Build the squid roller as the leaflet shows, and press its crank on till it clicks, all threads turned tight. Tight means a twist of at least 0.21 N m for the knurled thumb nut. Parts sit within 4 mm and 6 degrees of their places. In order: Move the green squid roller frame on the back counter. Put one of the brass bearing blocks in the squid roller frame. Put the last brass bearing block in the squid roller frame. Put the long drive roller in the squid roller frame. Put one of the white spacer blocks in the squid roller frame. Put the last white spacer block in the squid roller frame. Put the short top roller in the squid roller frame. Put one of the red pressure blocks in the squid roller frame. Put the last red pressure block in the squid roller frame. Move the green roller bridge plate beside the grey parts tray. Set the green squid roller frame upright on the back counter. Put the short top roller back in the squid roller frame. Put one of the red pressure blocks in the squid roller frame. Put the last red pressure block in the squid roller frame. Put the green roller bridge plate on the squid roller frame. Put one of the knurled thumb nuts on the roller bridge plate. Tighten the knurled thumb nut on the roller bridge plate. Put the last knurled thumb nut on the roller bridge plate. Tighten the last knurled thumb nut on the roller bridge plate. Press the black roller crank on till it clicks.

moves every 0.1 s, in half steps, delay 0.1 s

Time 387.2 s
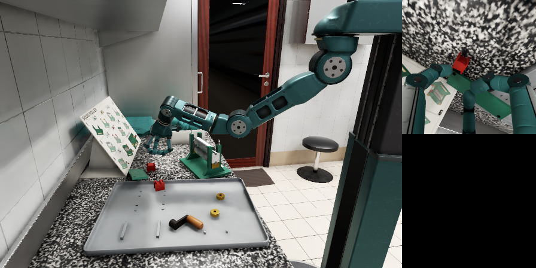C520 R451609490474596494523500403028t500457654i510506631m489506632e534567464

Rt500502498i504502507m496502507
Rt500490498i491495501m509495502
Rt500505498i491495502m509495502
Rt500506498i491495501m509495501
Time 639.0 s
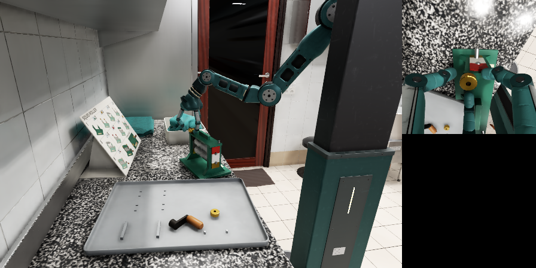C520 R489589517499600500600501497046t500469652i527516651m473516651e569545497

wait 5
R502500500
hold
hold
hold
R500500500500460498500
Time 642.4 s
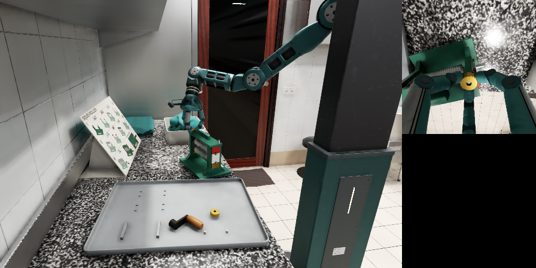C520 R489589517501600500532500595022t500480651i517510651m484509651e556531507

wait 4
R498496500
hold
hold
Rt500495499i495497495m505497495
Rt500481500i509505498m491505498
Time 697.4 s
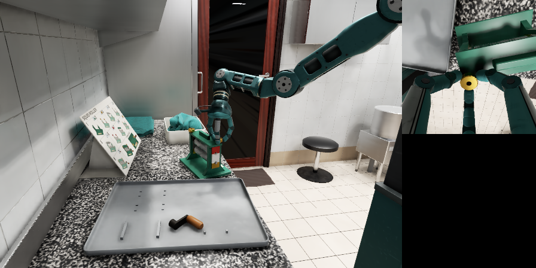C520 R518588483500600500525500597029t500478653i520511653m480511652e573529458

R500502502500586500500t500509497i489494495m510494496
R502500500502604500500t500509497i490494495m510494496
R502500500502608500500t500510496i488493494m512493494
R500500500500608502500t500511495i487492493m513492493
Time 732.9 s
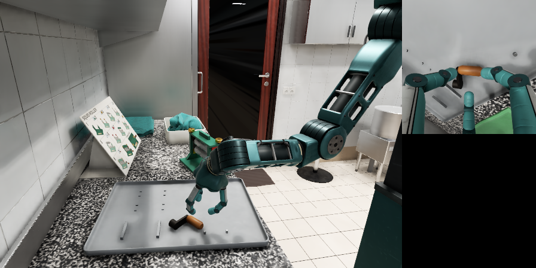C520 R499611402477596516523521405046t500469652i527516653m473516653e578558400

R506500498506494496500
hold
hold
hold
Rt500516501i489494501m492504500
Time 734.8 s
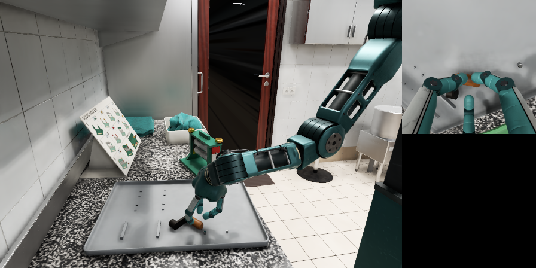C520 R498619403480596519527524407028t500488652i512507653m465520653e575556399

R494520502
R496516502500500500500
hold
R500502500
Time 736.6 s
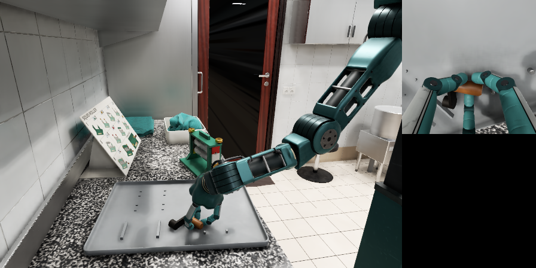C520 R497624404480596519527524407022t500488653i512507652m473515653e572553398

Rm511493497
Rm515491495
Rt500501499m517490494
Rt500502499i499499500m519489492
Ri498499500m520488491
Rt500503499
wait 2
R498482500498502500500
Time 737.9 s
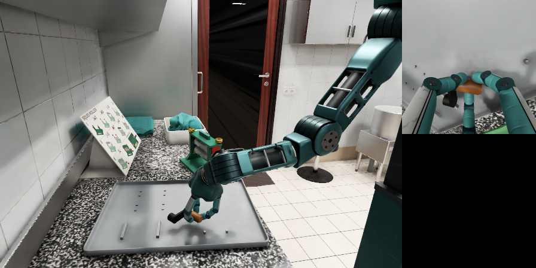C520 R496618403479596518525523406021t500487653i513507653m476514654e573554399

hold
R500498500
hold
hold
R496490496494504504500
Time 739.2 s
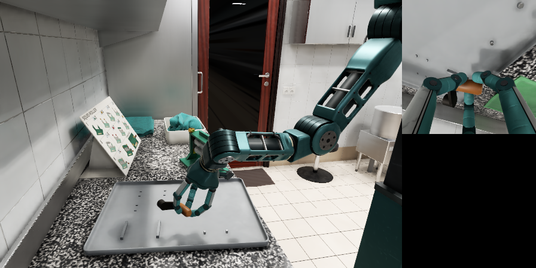C520 R488608396461592496498494400021t500487653i513507653m476514654e574555401

R481478485475522515500
R481478487475524513500
R479476487473524513500
R481474489473524513500
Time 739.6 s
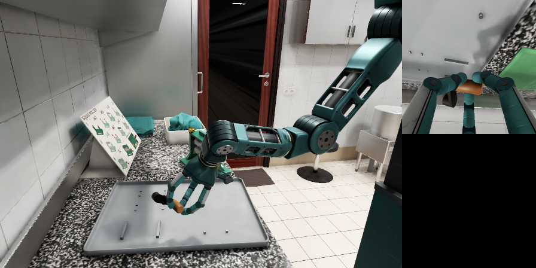C520 R484603393450586487482475405021t500487653i513507653m476514654e573555402

R484472491475522511500
R484472491475522511500
R482470491475524511500
R484470495474524509500
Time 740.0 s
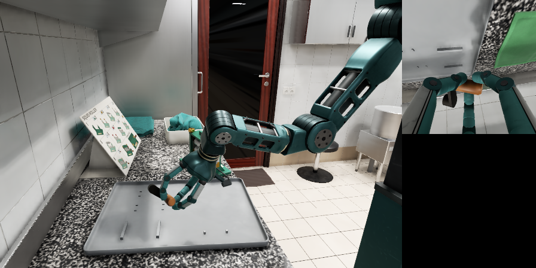C520 R479597390439577480470455416021t500487653i513507653m476514654e572555403

R484468495474524509500
R486470495472524509500
R488468497472524509500
R490468499474524507500
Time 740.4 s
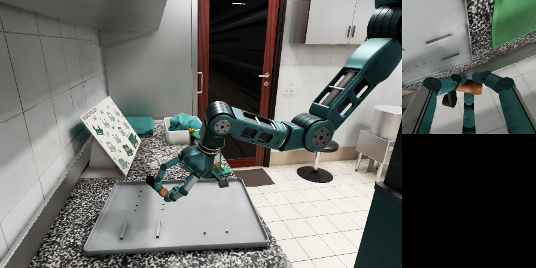C520 R476590389430568478459437434021t500487653i513507653m476514654e572554405

R490468499474524507500
R490466499472524505500
R492468500472524505500
R492466502472524505500
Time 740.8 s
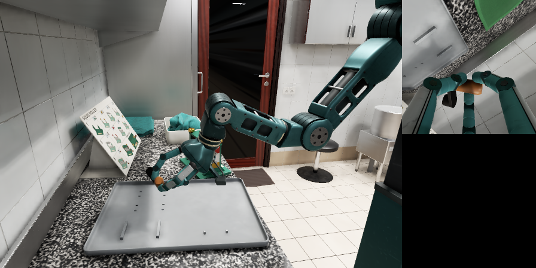C520 R473583389423560478452424456021t500487653i513507653m476514654e571554406

R494468502472524503500
R494466502472524501500
R496466502472522501500
R498466504472522501500
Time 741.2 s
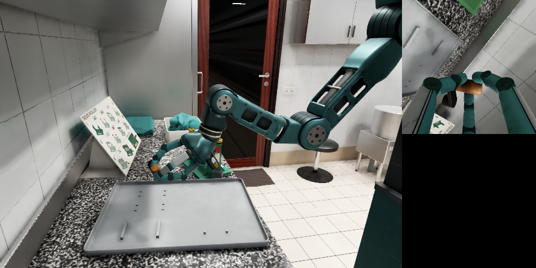C520 R472576389418554481448416483021t500487653i513507653m476514654e571554408

R500466504472524499500
R502468504470522498500
R504466504470522498500
R508468504472522497500
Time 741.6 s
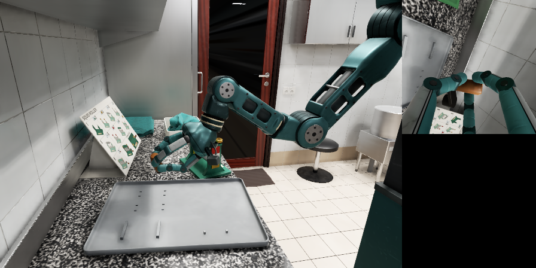C520 R472569390416551484447416511021t500487653i513507653m476514654e570554409

R508468504472520495500
R510468503470520494500
R512468501470520494500
R516470501470520492500
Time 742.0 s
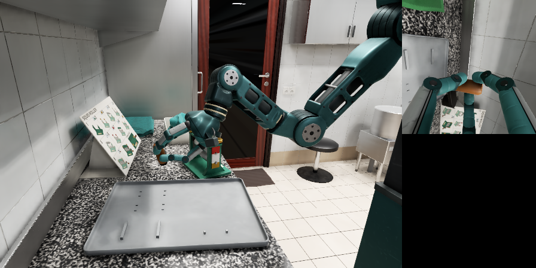C520 R474562391415551486448423537021t500487653i513507653m476514654e569554411

R518470501469518490500
R518472501474516491500
R518476501478514491500
R518480499482510491500
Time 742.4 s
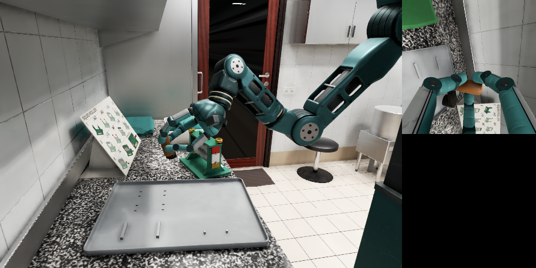C520 R477556391417554487450437559021t500487653i513507653m476514654e569553413

R514484499484506493500
R508492500492504496500
hold
R500498500500500500500
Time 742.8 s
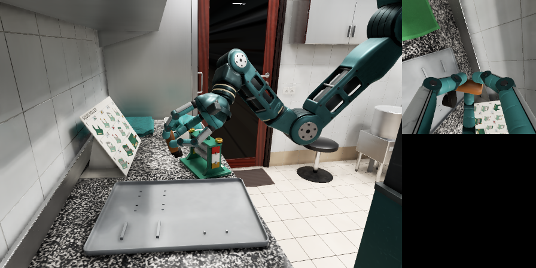C520 R480553391419556485450445567021t500487653i513507653m476514654e569553414

hold
hold
R502500500 B504500500
B510500500
B518500499
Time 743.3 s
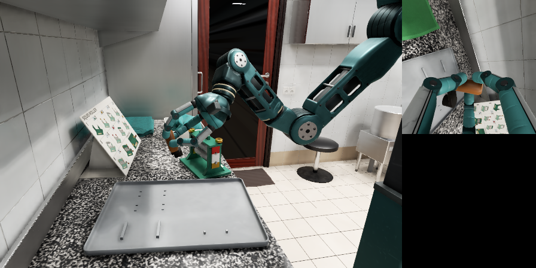C520 R480553391419556485450445567021t500487653i513507653m476514654e569553415

B526500498
B533500498
B540500498
B546500498
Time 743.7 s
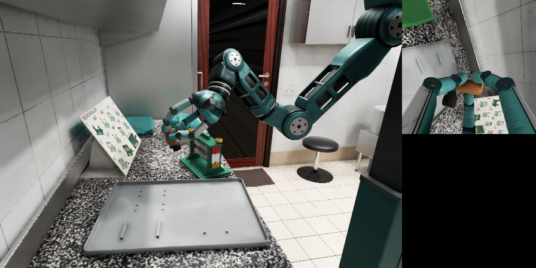C520 R478553404419556486450445567021t500487653i513507653m476514654e567553425

B551500497
B556500497
B561500497
B565500497
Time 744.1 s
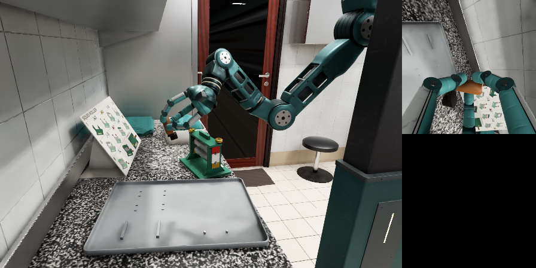C520 R473553428419556486451445567021t500487653i513507653m476514654e563553447

B568500496
B570500496
B571500497
B572500497
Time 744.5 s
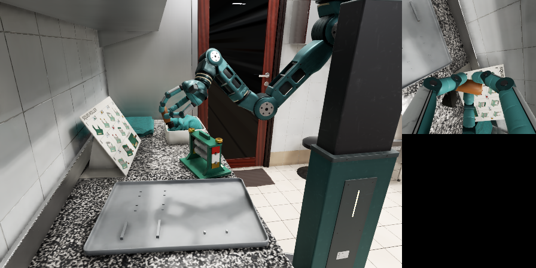C520 R469553455418556487451445568021t500487653i513507653m476514654e558553476

B571499496
B570499496
B568500498
B566500500
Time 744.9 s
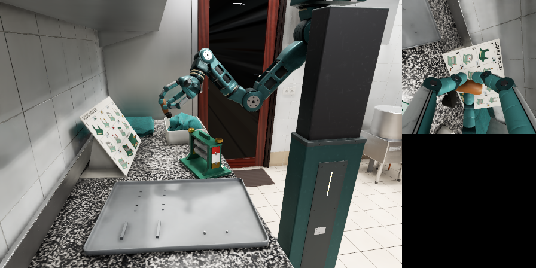C520 R463553491418556488452445569021t500487653i513507653m476514654e553553508

B563500498
B558500497
B553500497
B548500497
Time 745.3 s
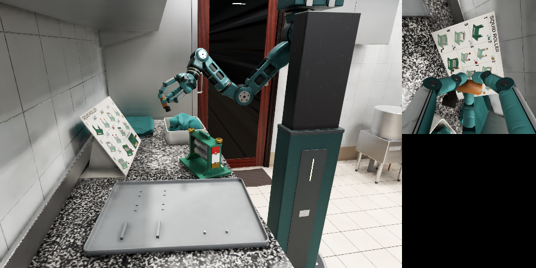C520 R459553515418556488452445569021t500487653i513507653m476514654e549553535

B542500498
B535500498
B528500499
B521500499
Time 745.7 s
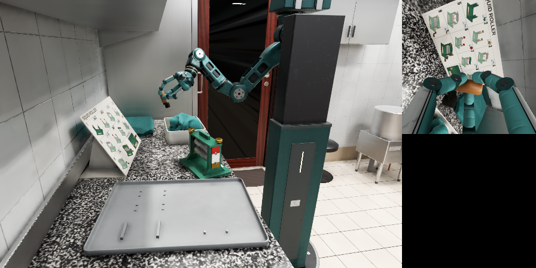C520 R456553537418556488453445569021t500487653i513507653m476514654e546553554

B514500500
hold
hold
hold
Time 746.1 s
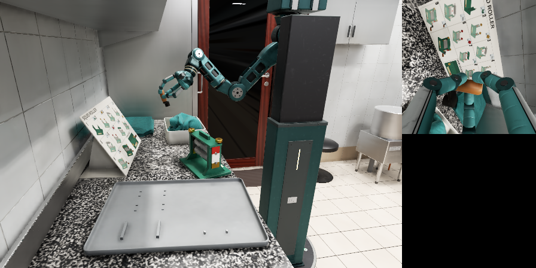C520 R455553542418556489453445569021t500487653i513507653m476514654e545553561

hold
hold
hold
hold
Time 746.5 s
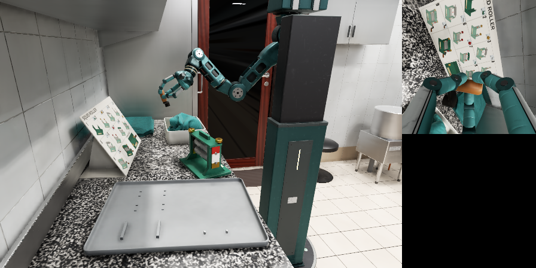C520 R455553541418556489453445569021t500487653i513507653m476514654e545553560

hold
hold
R500510498496502494500
R500522500491506488500
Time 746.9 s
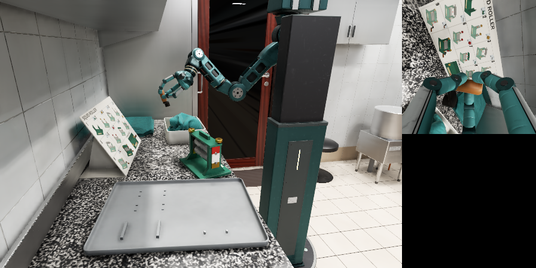C520 R455554541418557489453446569021t500487653i513507653m476514654e545553560

R500530500487508485500
R500536500485510483500
R502544498483512479500
R504548496481512477500
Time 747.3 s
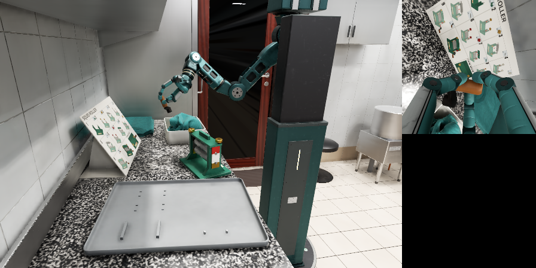C520 R455561541425565488452459577021t500487653i513507653m476514654e545553561

R506548496479514475500
R508546496479514475500
R510546495481514473500
R512544497481516473500
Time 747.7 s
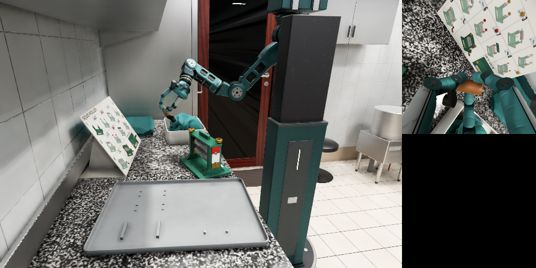C520 R457572539437576484454481587021t500487653i513507653m476514654e545553562

R512542495481516473500
R514542495481514475500
R516540493481514475500
R518538493483516473500
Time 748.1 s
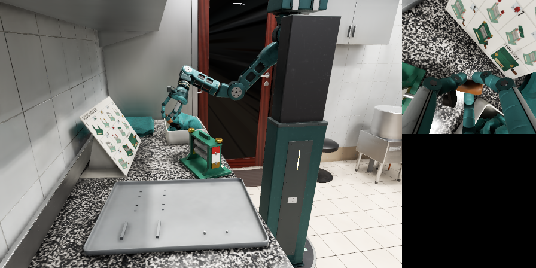C520 R460582538451584478463503593021t500487653i513507653m476514654e545553564

R518534493483516473500
R518534495483514473500
R520534495483514473500
R520532493483516475500
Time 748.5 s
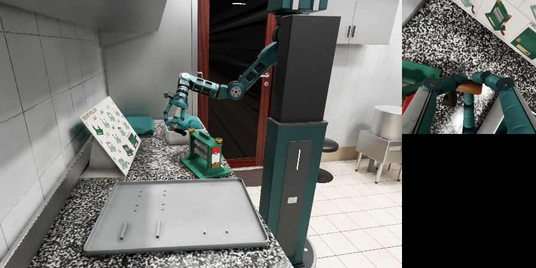C520 R464590537466590471477522595021t500487653i513507653m476514654e545553565

R518532491485514477500
R516532493487512479500
R514534493489510483500
R512538493491508486500
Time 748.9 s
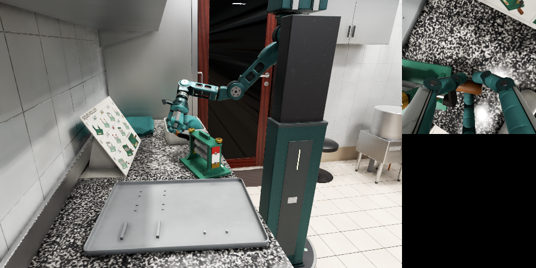C520 R468597535478591464491535593021t500487653i513507653m476514654e545553566

R510540495493506490500
R508538498496504494500
R504524500
hold
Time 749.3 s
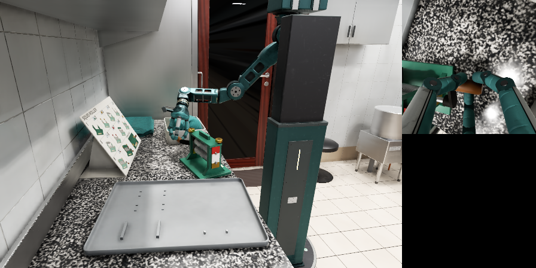C520 R470606534483590461497539592021t500487653i513508654m476514654e545553566

hold
hold
hold
hold
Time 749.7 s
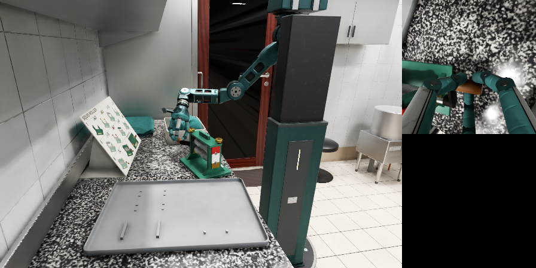C520 R470606534483590461497539592021t500487653i513508654m476514654e545553566

R498500506500500498500
R499500510498502498500
R501502514498504496500
R505504512498504496500
R502502508498502496500
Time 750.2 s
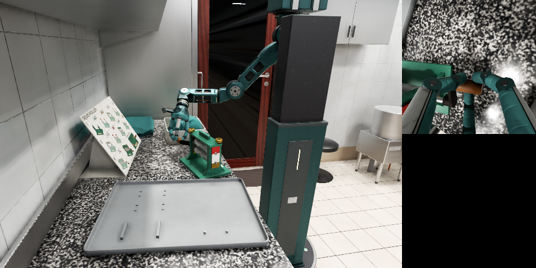C520 R470607535484590460499540592021t500487653i513508654m476514654e544552567

hold
hold
hold
R502496496
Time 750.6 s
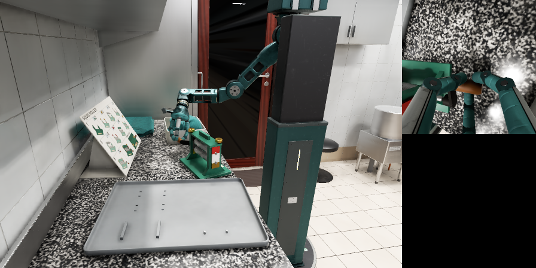C520 R470607536485590459501541591021t500487653i513508654m476514654e544552568

R504496494498500500500
R506498492
R506498492
R505498490
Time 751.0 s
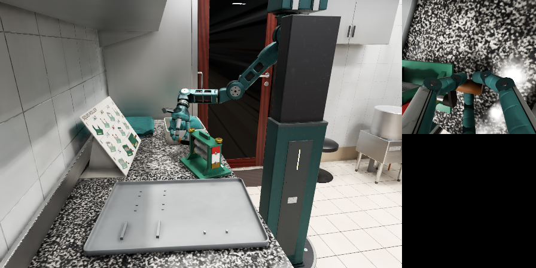C520 R471606535485590459501542591021t500487653i513508654m476514654e545553567

R505500490
R505500488
R507498488
hold
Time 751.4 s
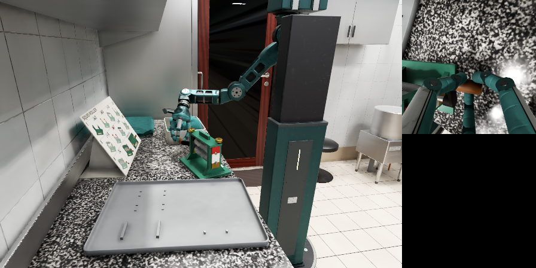C520 R472607532485590459501542591021t500487653i513508654m476514654e546554566

hold
hold
R498510500498500502500
R498520498498500504500
